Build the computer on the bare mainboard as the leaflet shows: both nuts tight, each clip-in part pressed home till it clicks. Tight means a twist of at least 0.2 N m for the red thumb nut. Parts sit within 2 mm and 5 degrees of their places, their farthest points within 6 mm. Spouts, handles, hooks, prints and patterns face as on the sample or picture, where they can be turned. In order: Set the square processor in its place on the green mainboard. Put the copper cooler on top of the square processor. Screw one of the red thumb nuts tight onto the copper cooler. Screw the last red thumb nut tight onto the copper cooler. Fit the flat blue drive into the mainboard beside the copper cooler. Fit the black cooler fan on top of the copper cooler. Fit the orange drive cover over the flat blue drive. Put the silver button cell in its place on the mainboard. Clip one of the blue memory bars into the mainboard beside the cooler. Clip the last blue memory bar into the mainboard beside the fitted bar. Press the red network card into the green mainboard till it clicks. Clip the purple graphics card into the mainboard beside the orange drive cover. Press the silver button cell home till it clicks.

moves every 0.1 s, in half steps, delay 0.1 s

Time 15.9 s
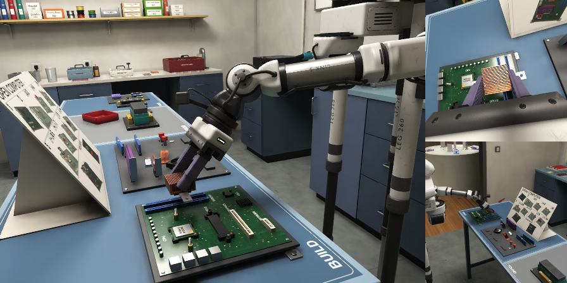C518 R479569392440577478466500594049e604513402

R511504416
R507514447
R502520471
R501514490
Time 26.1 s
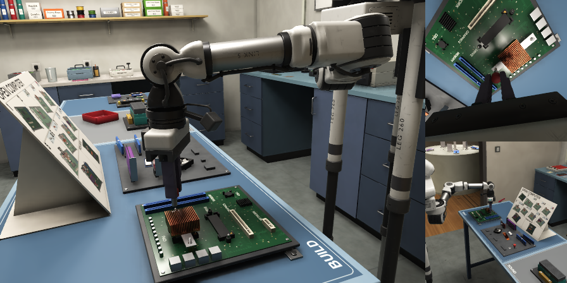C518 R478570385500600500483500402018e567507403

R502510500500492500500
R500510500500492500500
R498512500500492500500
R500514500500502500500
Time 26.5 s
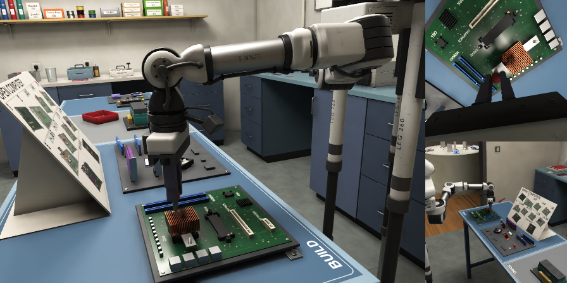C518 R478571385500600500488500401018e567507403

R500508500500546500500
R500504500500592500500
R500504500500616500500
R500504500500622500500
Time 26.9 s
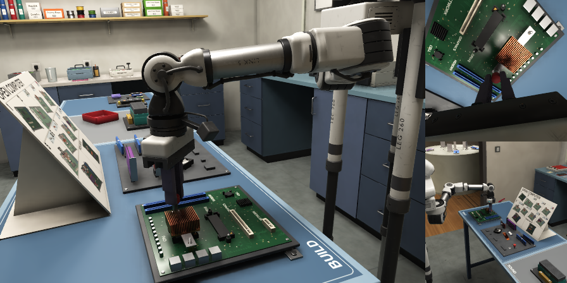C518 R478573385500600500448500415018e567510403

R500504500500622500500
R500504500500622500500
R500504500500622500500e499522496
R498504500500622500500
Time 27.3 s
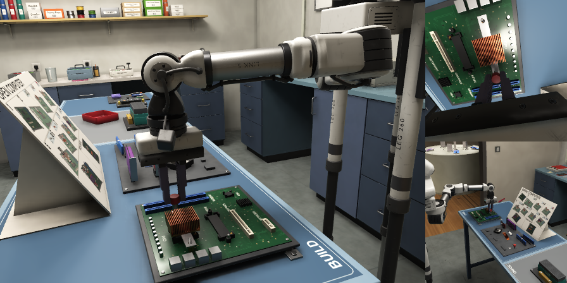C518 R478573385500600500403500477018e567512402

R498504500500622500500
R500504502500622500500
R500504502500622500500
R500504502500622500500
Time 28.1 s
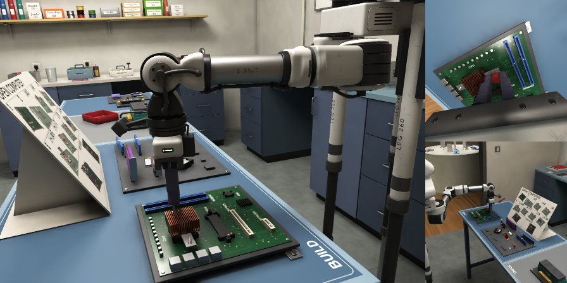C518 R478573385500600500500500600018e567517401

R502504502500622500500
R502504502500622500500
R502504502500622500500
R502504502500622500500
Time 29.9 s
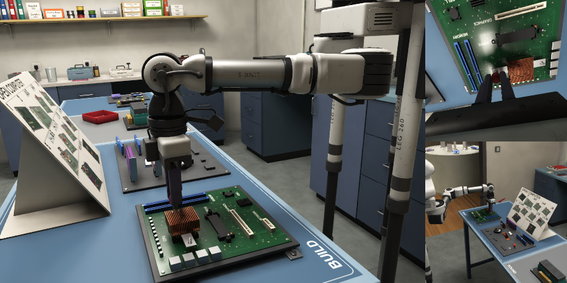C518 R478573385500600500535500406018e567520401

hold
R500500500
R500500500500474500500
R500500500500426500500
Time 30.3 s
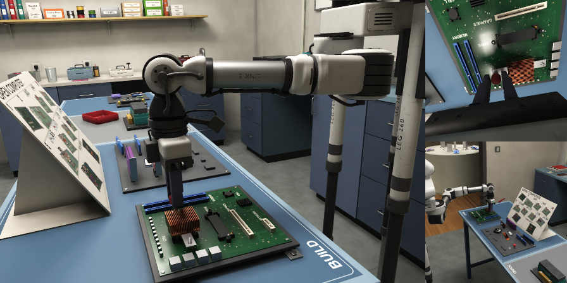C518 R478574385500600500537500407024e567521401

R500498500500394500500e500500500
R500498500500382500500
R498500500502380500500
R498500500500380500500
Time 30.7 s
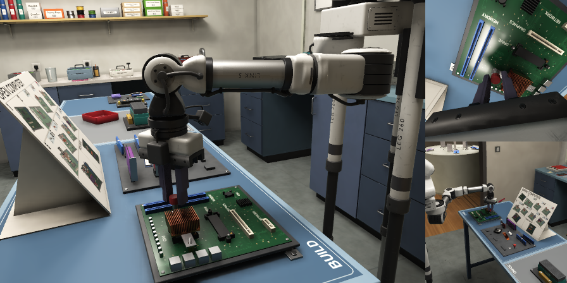C518 R478573385500600500592500460024e567520401

R500500500500380500500
R500500500500380500500
R500500500500380500500
R500500500500380500500
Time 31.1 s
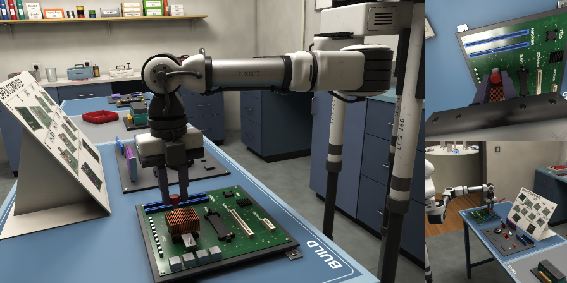C518 R478573385500600500588500547024e567519401

R500500500500380500500
R500498500500380500500
R500498500500380500500e500498500
R500500500500380500500
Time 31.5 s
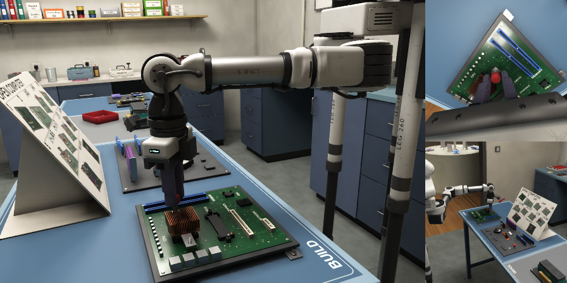C518 R478573385500600500519500598024e567517401

R500502500500380500500
R500500500500380500500
R500498500500380500500
R500498500500382500500
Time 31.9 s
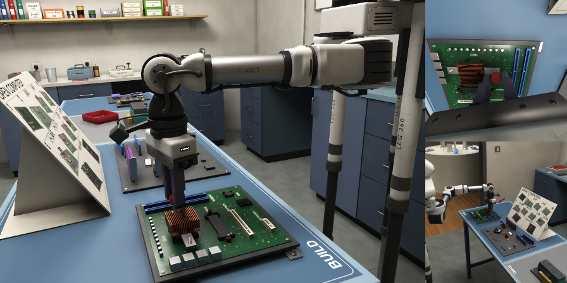C518 R478573385500600500435500576024e567516401

R500500500500382500500
R500500500500380500500
R498500500500380500500
R498498500500380500500
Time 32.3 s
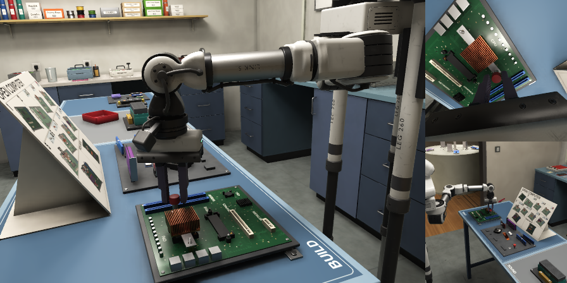C518 R478573385500600500400500497024e567513402

R500500500500380498500
R500500500500380500500
R500500500500380500500e500492502
R500498500500380500500
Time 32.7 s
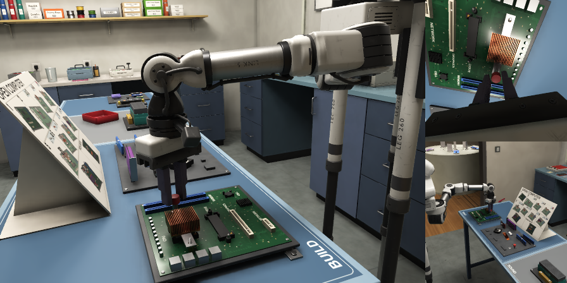C518 R478573385500600500440500420024e567510402

R500498500500406500477
R500500500500454500500
hold
hold
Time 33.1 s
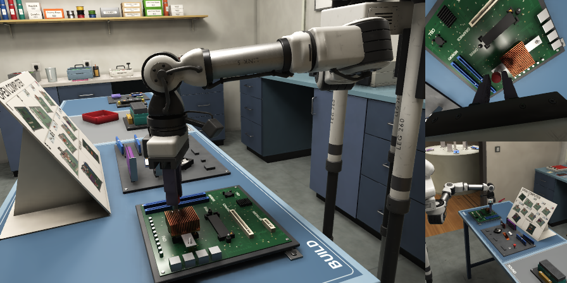C518 R478573385500600500490500401024e567509403

hold
hold
R500500500500528500500
R500500500500574500500
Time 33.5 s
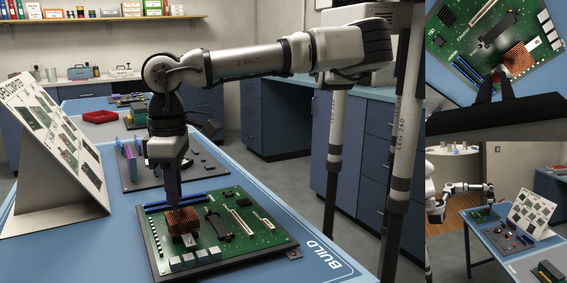C518 R478573385500600500487500401018e567509403

R500500500500608500500
R500500500500618500500
R500500500500620500500
R500500500500620500500
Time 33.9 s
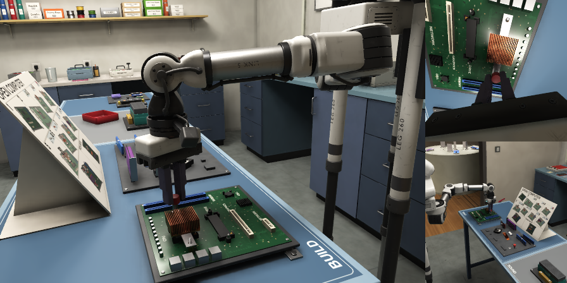C518 R478573385500600500421500439018e567511402

R500500502500620500500
R500500502500620500500
R500500502500620500500
R500500500500620500500
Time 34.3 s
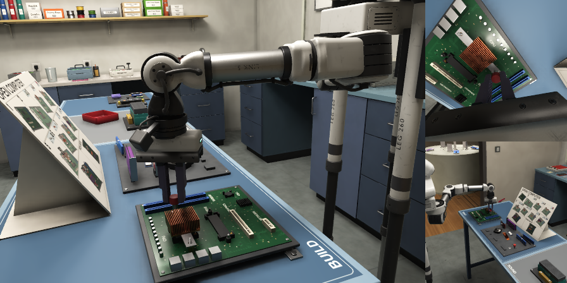C518 R478573385500600500403500524018e567513402

R500500500500620500500
R500500502500620500500
R500500502500620500500
R500500502500620500500
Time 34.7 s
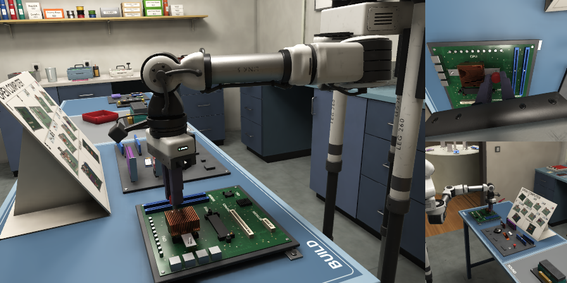C518 R478573385500600500458500591018e567515402

R502500500500620500500
R502500500500620500500
R502500500500620500500e502516498
R500500500500620500500
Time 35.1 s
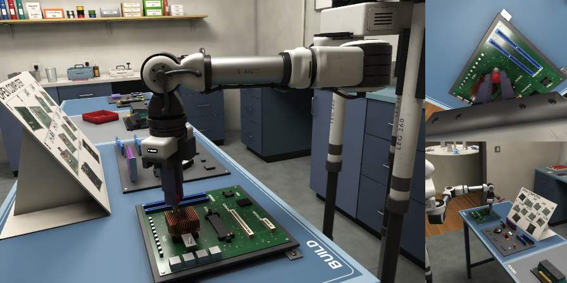C518 R478573385500600500544500590018e567517401

R500500500500620500500
R500500500500620500500
R500500500500620500500
R502500500500620500500
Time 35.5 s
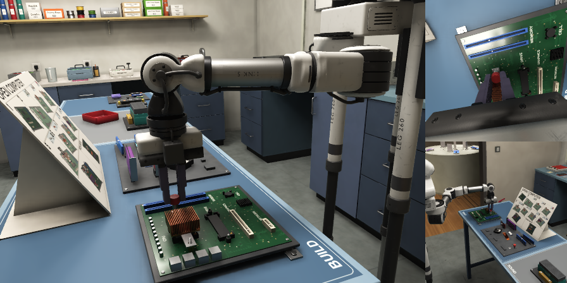C518 R478573385500600500599500510018e567520401

R500500500500620500500
R500500500500620500500
R500500500500620500500
R500500500500620500500
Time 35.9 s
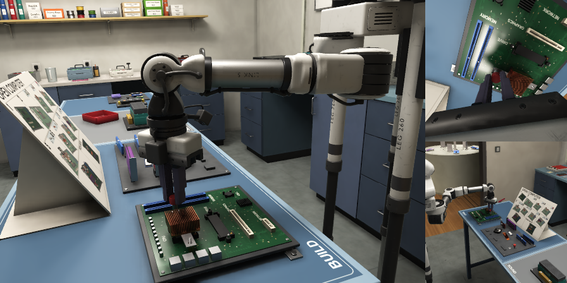C518 R478573385500600500578500437018e567520401

R500500500500592500500
R500500500500544500500
R500500500500512500500
hold
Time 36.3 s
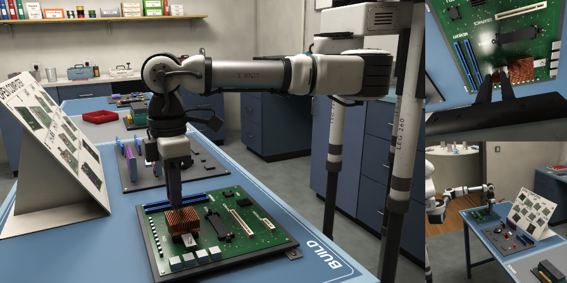C518 R478573385500600500535500406018e567521401

hold
R500500500500500500510
R500500500500500500506
hold
hold
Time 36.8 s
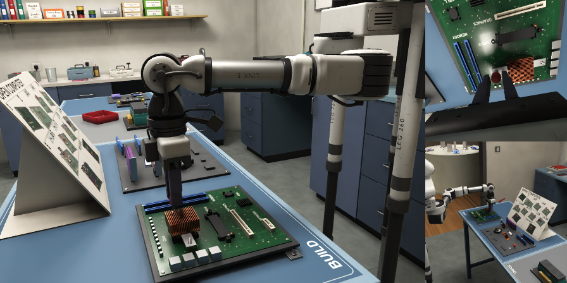C518 R478573385500600500534500406028e567521401

R500500500500472500500
R500500500500426500500
R500500500500392500500
R500500500500382500500
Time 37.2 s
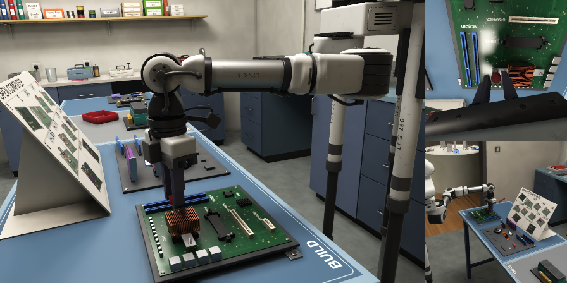C518 R478573385500600500565500424024e567520401

R500500500500380500500
R500500502500380500500e500500500
R500500502500380500500
R500500500500380500500
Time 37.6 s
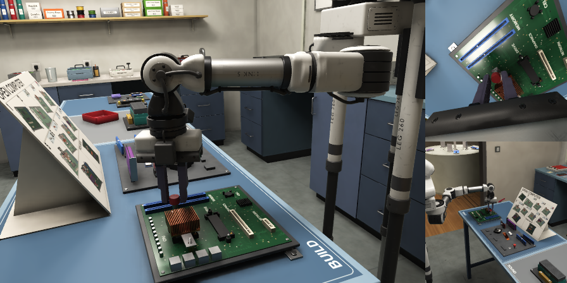C518 R478573385500600499600500504024e567519401

R500500498500380500500
R500500500500380500500
R500500500500380502500
R500500500500380502500
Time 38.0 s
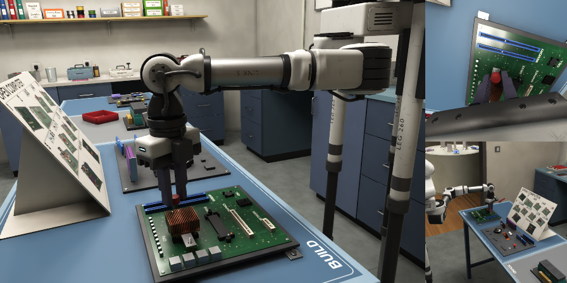C518 R478573385500600500550500587024e567518401

R500500500500380500500
R500500500500380500500
R500500500500380500500
R500500500500380500500e500498500
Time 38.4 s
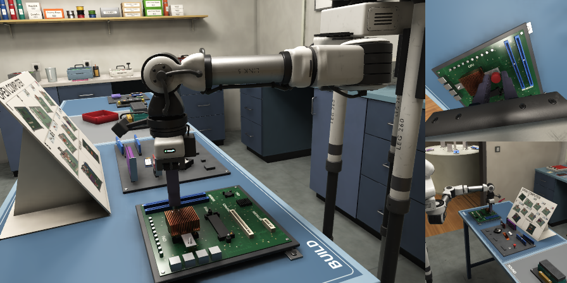C518 R478573385500600500474500597024e567516401

R500498500500380500500
R500500500500380500500
R500500500500380500500
R500500500500380500500
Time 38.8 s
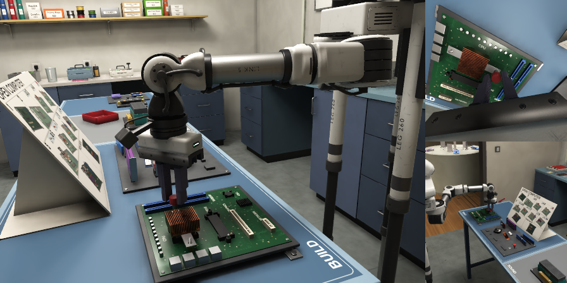C518 R478573385500600500408500540024e567515402

R500500500500380500500
R500500500500380500500
R500500500500380500500
R500500500500380500500
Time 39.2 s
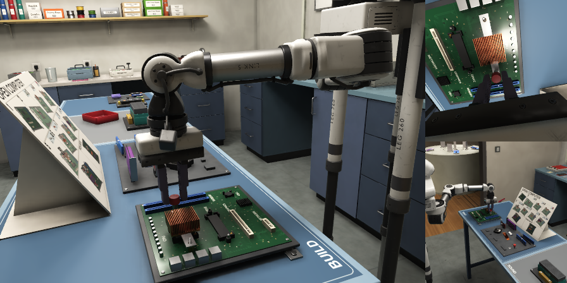C518 R478573385500600500411500453024e567513402

R498500500500380500500
R500500500500380500500
R500498500500408500477
R500500500500456500500
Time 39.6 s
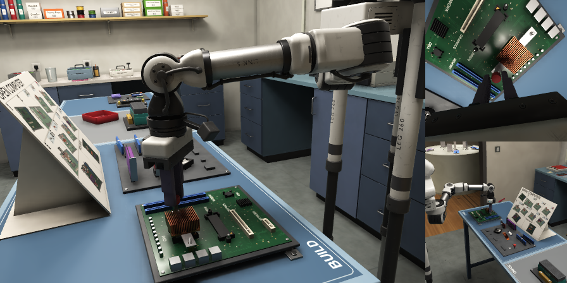C518 R478573385500600500479500402024e567509403

R500500500500488500500
hold
hold
hold
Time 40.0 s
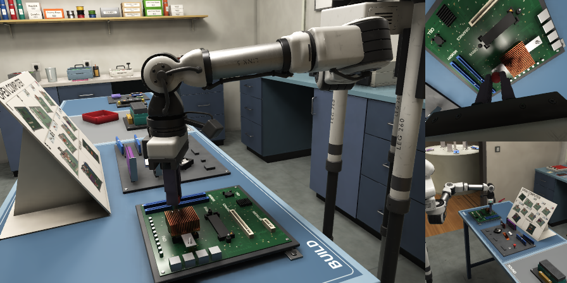C518 R478573385500600499490499400017e566508403

R500500502502528500500
R500500502502574500500e501518496
R500500502500608500500
R500500502500620500500
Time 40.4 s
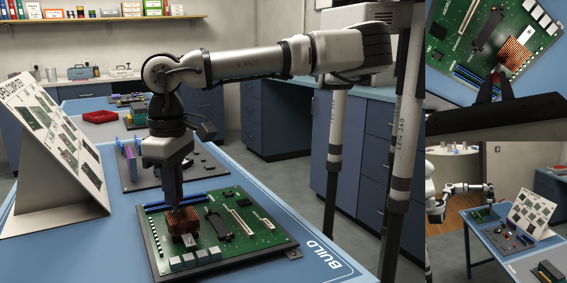C518 R478573385500600500456500410016e567510403

R502500502500622500500
R502500502500620500500
R502500502500620500500
R502500500500622500500
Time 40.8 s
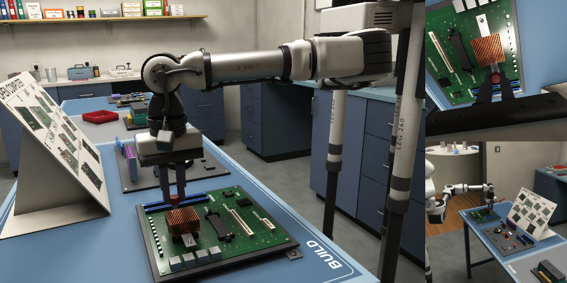C518 R478573385500600500401500489016e567513402

R502500500500622500500
R502500500500620500500
R502500500500620500500
R502500500500620500500
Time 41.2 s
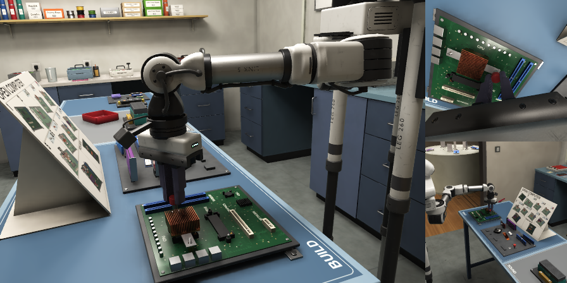C518 R478573385500600500422500563016e567515402

R500500500500620500500
R500500500500620500500
R500500500500620500500
R500500500500620500500
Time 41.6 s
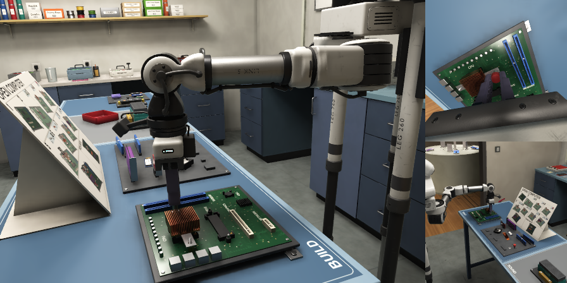C518 R478573385500600500501500600016e567517401

R500500500500620500500
R500500500500620500500
R500500500500620500500e498516498
R500500500500620500500
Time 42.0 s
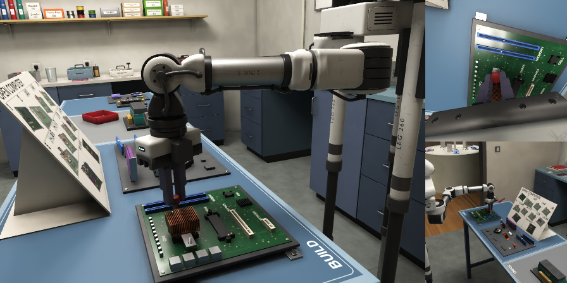C518 R478573385500600500579500562016e567518401

R500500500500620500500
R500500500500620500500
R500500502500620500500
R500500502500620500500
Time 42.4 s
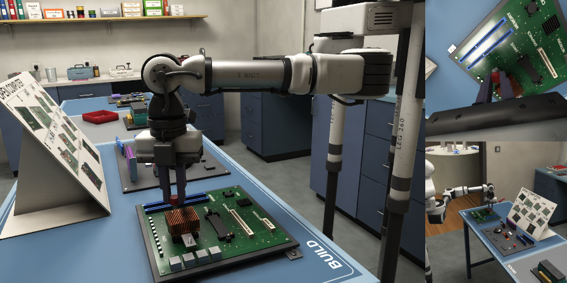C518 R478573385500600500597500477016e567520401

R500500502500620500500
R500500502500620500500
R500500502500594500500
R500500502500546500500
